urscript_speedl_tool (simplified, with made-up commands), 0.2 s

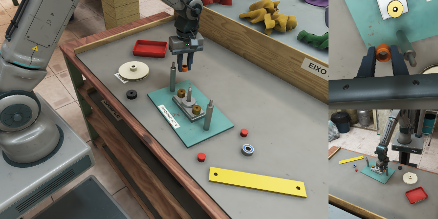R 75 532 760, 0 100 0, -96 0 -27, 24. Base. Camera 661, 0 70 71, 100 0 0

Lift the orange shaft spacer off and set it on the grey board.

speedl(in_tool([-0.216, -0.027, 0.098, 0.01, -0.02, 0.47]), a=5)
rq_move(255)
set_base([0.000, 0.000, 0.00])
